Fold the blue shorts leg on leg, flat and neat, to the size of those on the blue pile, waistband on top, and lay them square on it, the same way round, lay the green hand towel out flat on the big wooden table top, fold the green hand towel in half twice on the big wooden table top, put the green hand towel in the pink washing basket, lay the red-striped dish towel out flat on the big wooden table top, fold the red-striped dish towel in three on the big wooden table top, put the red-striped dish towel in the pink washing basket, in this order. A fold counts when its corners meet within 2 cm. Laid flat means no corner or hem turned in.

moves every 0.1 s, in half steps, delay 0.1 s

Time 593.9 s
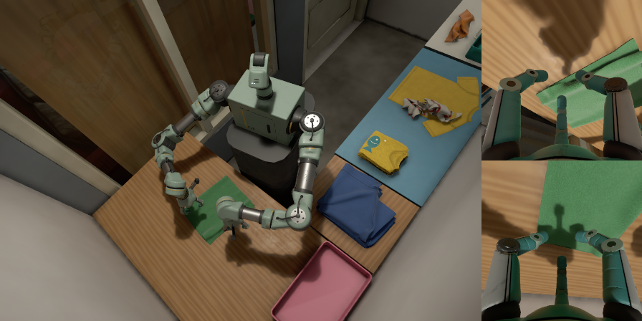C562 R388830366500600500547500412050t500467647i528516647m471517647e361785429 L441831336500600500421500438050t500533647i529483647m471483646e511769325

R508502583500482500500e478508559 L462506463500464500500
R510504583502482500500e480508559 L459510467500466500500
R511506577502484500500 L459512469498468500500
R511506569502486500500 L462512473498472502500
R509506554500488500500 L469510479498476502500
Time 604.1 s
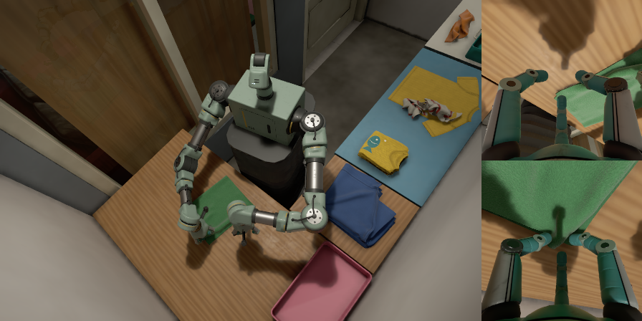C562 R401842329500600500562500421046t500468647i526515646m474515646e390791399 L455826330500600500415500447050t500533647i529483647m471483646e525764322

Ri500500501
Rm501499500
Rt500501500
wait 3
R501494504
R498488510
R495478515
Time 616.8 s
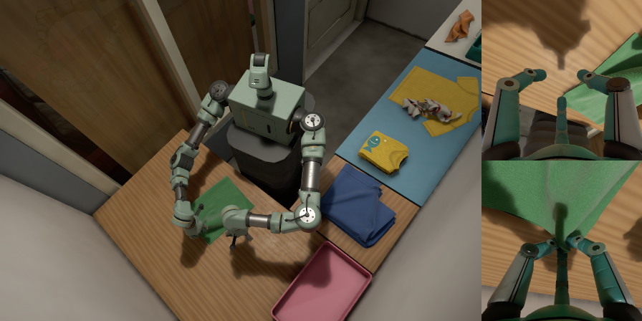C562 R395835333500600499558500418006t500491647i511507647m491506648e383788402 L448827326501600500403501477056t500536647i531482647m469482646e518761323

R484452522 L468504486500542502500
R484458522 L468506486498542502500
R482462523 L466506488496542501500
R482466523 L465506490494542501500
R482466525 L463506492494542501500
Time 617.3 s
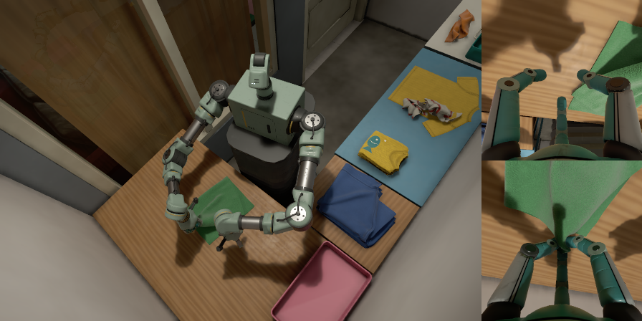C562 R391826337500600500557500418006t500491648i511507647m491506648e377783405 L440829322500600499400500509056t500536647i531482647m469482646e510761325

R482466525e484488510 L463506494494542501500
R480466525e482484511 L463508494494542501500
R480468525e484488511 L462508496493542503500
R480470525e482484513 L460508497493542503500
R482470525i467480472e481482515 L458508499494542501500
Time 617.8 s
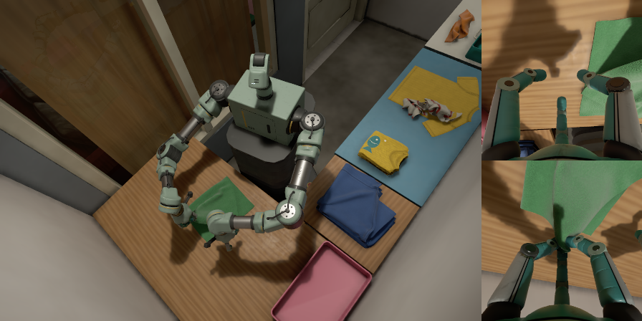C562 R387820342500600500557500418006t500491648i511507647m491506648e372779409 L432831321498600494409500541056t500536647i531482647m469482646e503761327

R480470525 L458510499496542501500
R479472527 L458510499496542501500
R479474527 L457512501493540503500
R479474527 L455512503493540503500
R477476527 L453512504494542501500
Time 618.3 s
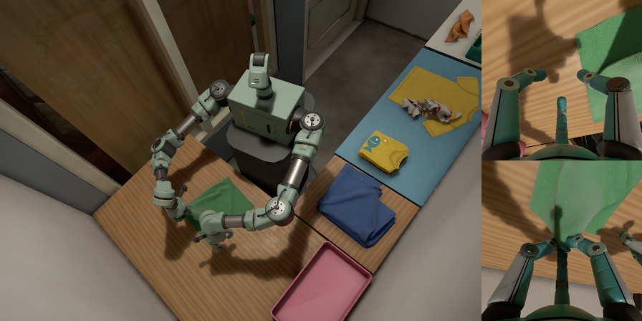C562 R382815348500600500557500418006t500491647i511507647m491506648e367774414 L422834320495600491426502567056t500536647i531482647m469482646e494762331

R477478529 L453512504494542501500
R477480529 L452512506494542501500
R477480529 L452514506493542503500
R477482529 L452514508493542503500
R477486531 L450514508496542501500
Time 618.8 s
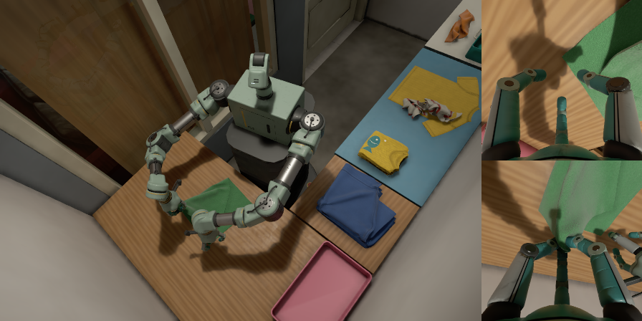C562 R376811354500600500558500418006t500491648i511507647m491506648e362771420 L410838321491599489451505587056t500536647i531482647m469482646e484764336

R475488530 L450514510496540501500
R477490529e488502520 L454514510496538501500
R480492525e491504517 L460512511495534503500
R486494520e496510510 L468508509495526503500
R491496515e497504508 L477504506496520501500
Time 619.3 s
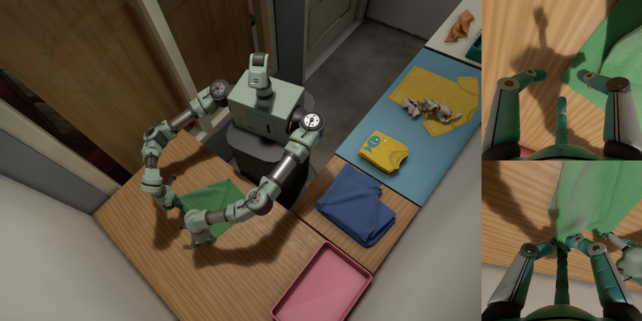C562 R371809359500600500557500418006t500491648i511507647m491506648e358771426 L400841323488599489476508597056t500536647i531482647m469482646e475767343

R496496510e500504502 L489502504
hold
hold
hold
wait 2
R504496501 L506496501
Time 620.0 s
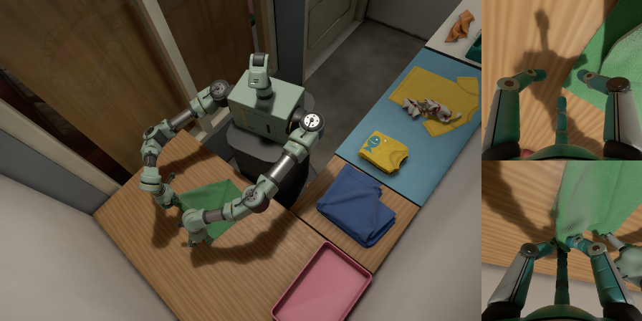C562 R370809360500600500558500418006t500491648i511507647m491506648e358771427 L398842323487599489481509598056t500536647i531482647m469482646e473768345

R504496499 L508496501
hold
L506496501
hold
hold
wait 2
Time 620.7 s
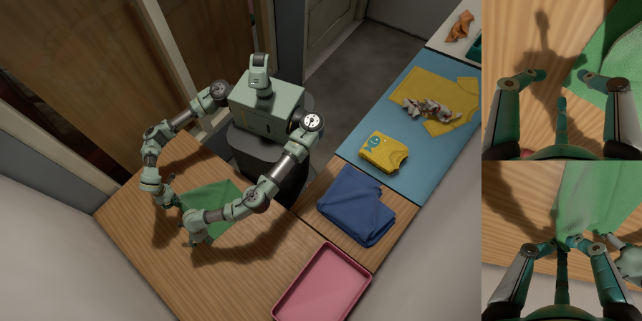C562 R370809360500600500558500418006t500491648i511507647m491506648e358771426 L398842323487599489481509598056t500536647i531482647m469482646e473767344

L501508504500498500500
L499518506500496502500
L499528508500494502500
L499528506500494502500
L499528508500494500500
L499526508500494500500
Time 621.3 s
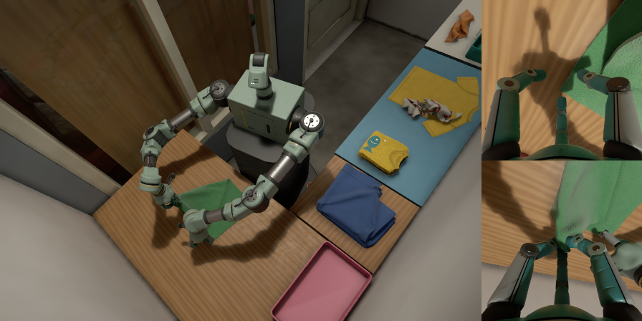C562 R370809360500600500558500418006t500491648i511507647m491506648e358771426 L397847324487598488477508597056t500536647i531482647m469482646e472771347

L499518506
hold
hold
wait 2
L506498503
L504502501
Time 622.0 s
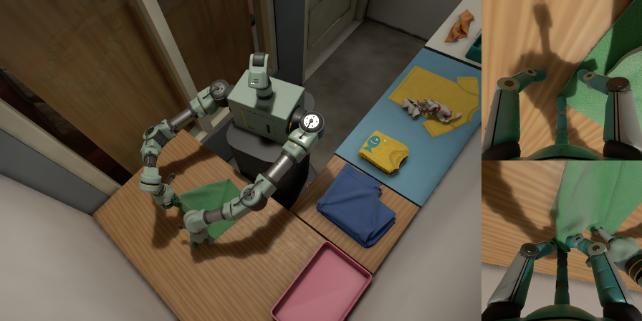C562 R370809360500600500558500418006t500491648i511507647m491506648e358771426 L396850324487598488475509597056t500536647i531482647m469482646e470773348

L504504501
L504506501
L504504503
hold
R504498501
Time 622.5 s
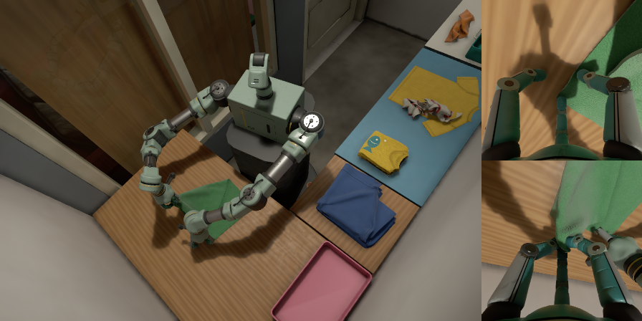C562 R370809360500600500558500418006t500491648i511507647m491506648e358771426 L396851324487599488475508597056t500536646i531482647m469482646e470774349

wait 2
L504502501
Lm500500501
Lt500501501
Lt500497501i496502500m503502501
Lt500496500m504503500
L506504503t500495500i496502500m504503500
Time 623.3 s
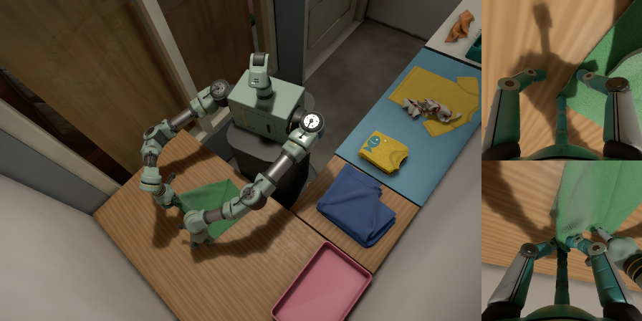C562 R370809360500600500558500418006t500491648i511507647m491506648e358771426 L396851324488599488475508597052t500534647i529483647m471483647e470774349

L508504503t500494500i496502500m505503500
L510504504i496503500m504503500
L510504504t500495500i496503500m504503500
Lt500495500i496503500m504503500
L508504503t500495500i496502500
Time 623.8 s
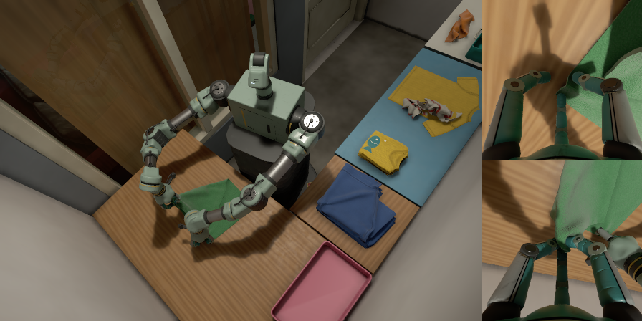C562 R370809360500600500558500418006t500491648i511507647m491506648e358771426 L397851325487599488475508597037t500526646i523487647m477486646e471774348

L508504503t500496500i496502500m503503500
L510504504t500496500i496502500m503503500
L510504504t500496500i496502500m503503500
L510504504t500496501i496502500m503502501
Lt500497501i496502500m503502501
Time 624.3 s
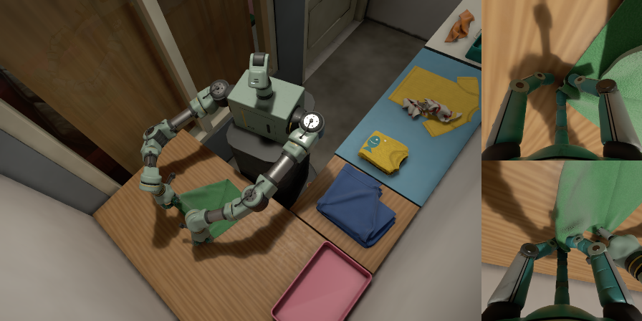C562 R370809360500600500558500418006t500491648i511507647m491506648e358771426 L398852325487598488475508597025t500519646i518490647m482489646e472774347

L510504504t500496501i496502500m503503501
Lt500496500i496503500m504503500
L510506504t500495500i495503500m504504500
Lt500495500i495503500m504504500
L508504503i495503500m504504500
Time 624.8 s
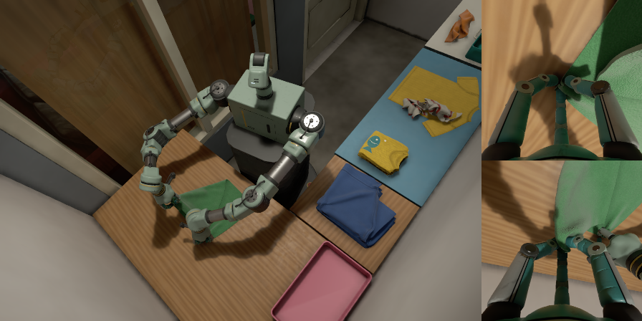C562 R370809360500600500558500418006t500491648i511507647m491506648e358771426 L398852326487598488475508597013t500514647i512493647m487490647e473774346

Lt500501500i495503500m504505500
Li495503500m504505500
Li494503499m504505499
Li493503499m500502499
Li493502499
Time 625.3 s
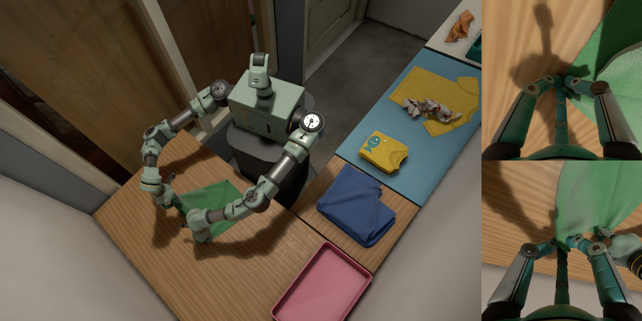C562 R370809360500600500558500418006t500491648i511507647m491506648e358771426 L399852326487598488475509596007t500514646i508497648m490493647e473774346

Li492502499
Lt500496498i491503495m507505496
Lt500486493i480510485m520512488
Lt500477486i470516472m530518476
Lt500476485i468516469m531519473
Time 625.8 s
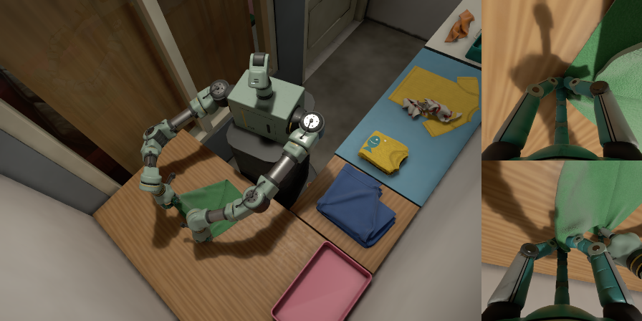C562 R370809360500600500558500418006t500491648i511507647m491506648e358771426 L398852326487599488475508597000t500509644i502501645m496496644e473774346

Li471515472m526517476
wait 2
R504494503 L506490501i469515471
R506490503 L510478502
R508486503 L516462501
R511482504 L522446500498498500500
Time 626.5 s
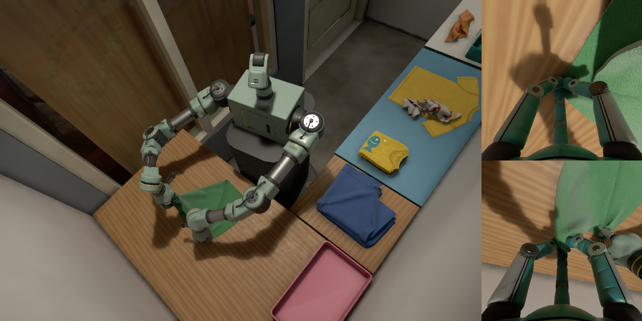C562 R370809360500600500558500418006t500491648i511507647m491506648e358771427 L399850326487598488475509597000t500509644i504501646m497494644e473773346

R515478507 L529434499500498498500
R517474507 L533428495
R519472509 L540426493505500497500
R519474509502498500500 L544430489505500497500t500502503i497499501m497502503
R515480507 L536450492t500500503i496499501m498503503
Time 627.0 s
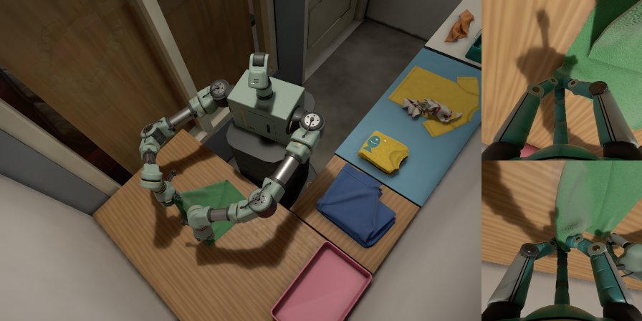C562 R373804362500600500558500418006t500491648i511507647m491506648e357766427 L406835325489599489475508596000t500510645i504501646m497494644e482761337

Lt500499502i499497500
R506496501500500500500 Lt500494500m502504500
Lt500493499i499499498
Lt500495498i494503496m507504496
Lt500496497i493504496m508505496
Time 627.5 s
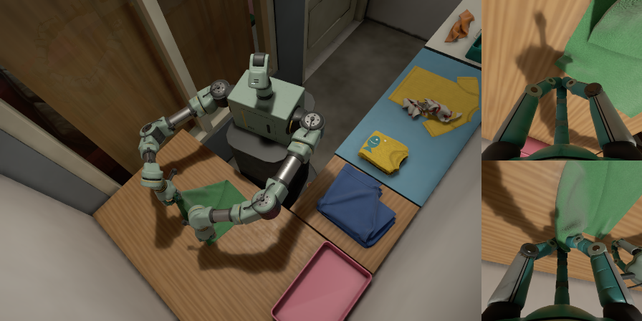C562 R374803362500600500558500419006t500491648i511507647m491506648e357765427 L408832324490599490475507596000t500508647i506496648m493496648e484759336

hold
Lt500498498i495503497m506503497
L500498500t500508500i506497499m495497499
L496502501t500519500i519489499m481489499
L489504502t500522500i525485499m477486499
R502496502 L487508504500502500500t500521500i522487500m479487500
L483510503
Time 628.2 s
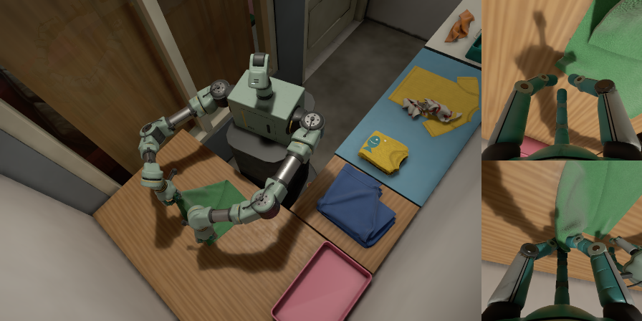C562 R374803362500600500558500419006t500491648i511507647m491506648e357765427 L407833324490599490475507596038t500528647i523487647m477487647e481760337

L484512501500502500500
L481512503
L484514501500502500500
L485514504
L488516502500504500500
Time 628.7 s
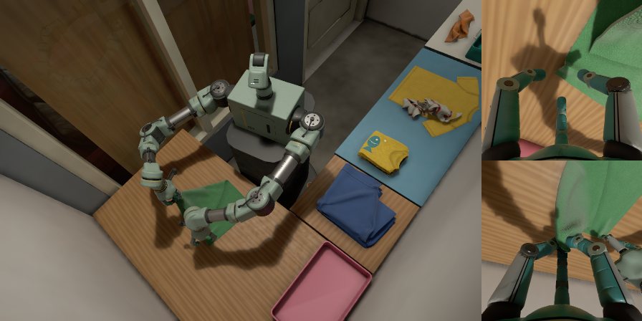C562 R374803362500600500558500419006t500491648i511507647m491506648e357765427 L402836324490599490476507597057t500537647i532482647m468481647e476763341

L489516502
L491516503
L493516503500502502500
L495516505
L495518503
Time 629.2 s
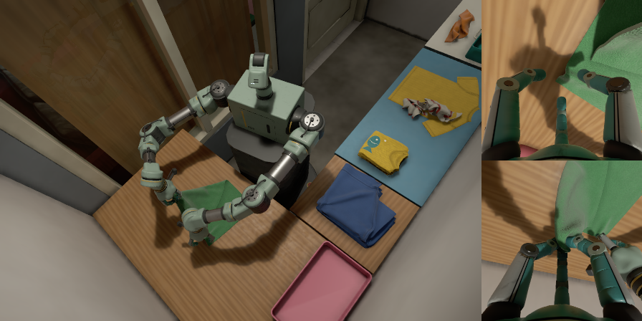C562 R374803362500600500558500419006t500491648i511507647m491506648e357765427 L400841324490599491478507597057t500537647i532482647m468481647e473766344

L497518504500500500500
L497520504
L499520504
L499520504
L500520502
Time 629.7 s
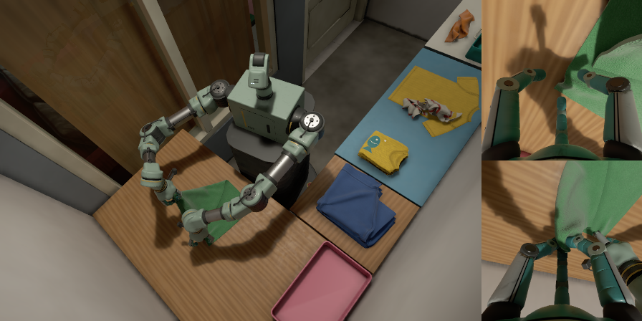C562 R374803362500600500558500419006t500491648i511507647m491506648e357765427 L398846325490599491478507597058t500537647i532482647m468481647e471770347

L502520502
L501518504
L504512503
L504506503
hold
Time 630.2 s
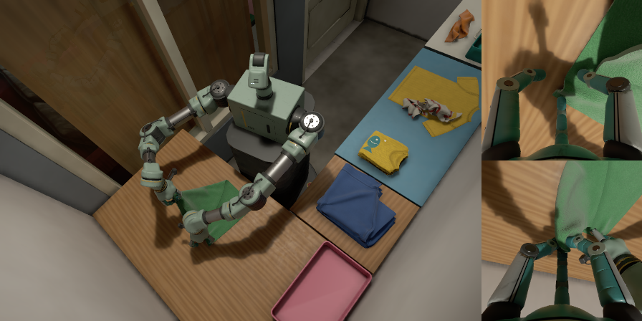C562 R374803362500600500558500419006t500491648i511507647m491506648e357765427 L397850325490599491478507597058t500537647i532482647m468481647e469772349

hold
hold
L504498503
L504500501
L504504501
L504504501
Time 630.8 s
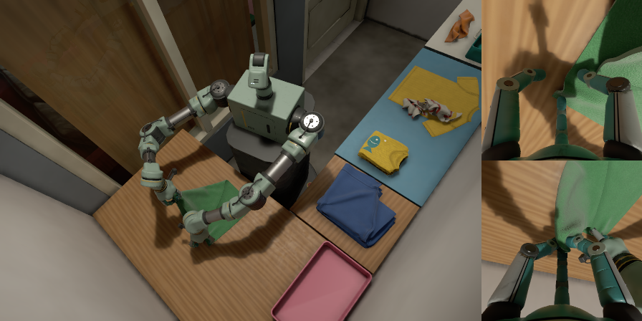C562 R374803362500600500558500419006t500491648i511507647m491506648e357765427 L397851325490599491478507597057t500537647i532482647m468481647e469773350

L504506503
hold
hold
hold
Lt500495500i495503500m504503500
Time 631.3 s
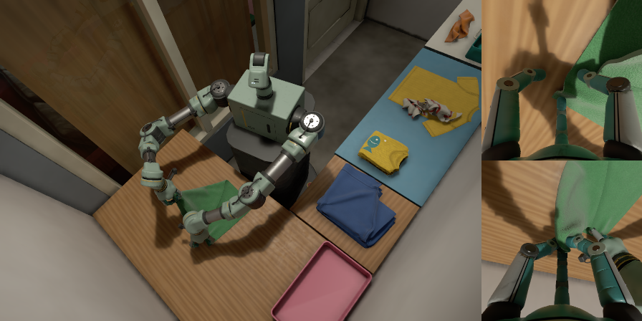C562 R374803362500600500558500419006t500491648i511507647m491506648e357765427 L397851325490599491478507597058t500537647i532482647m468481647e468774350

L506502503
L507504505t500495500
Lt500495500i495503500m504503500
L509504506t500495500i495503500m504503500
Lt500495500i495503500
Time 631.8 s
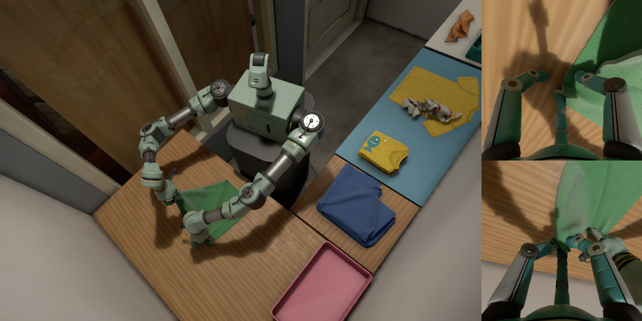C562 R374803362500600500558500419006t500491648i511507647m491506648e357765427 L397851325490599491478507597045t500530646i526485647m473483646e469773350

L510502504t500495500i495503500m503503500
L510504504t500496501i495503500m503503501
L510504504t500496501i495503500
L509504506t500495500i495503500m503503501
Lt500494500i495503500m504503500
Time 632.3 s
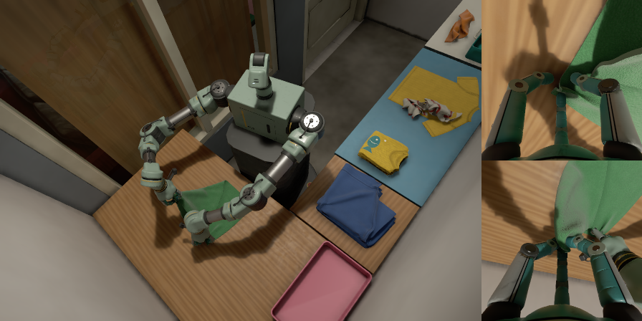C562 R374803362500600500558500419006t500491648i511507647m491506648e357765427 L398851325490599491478507597033t500524647i520489647m478486646e470773348

L509504506t500494500i495503500m504503500
Lt500495500i495503500m503503500
L509506506t500495500i495503500m503503501
Lt500495500i495503500m503503501
L510504504t500495500i495503499m503503500
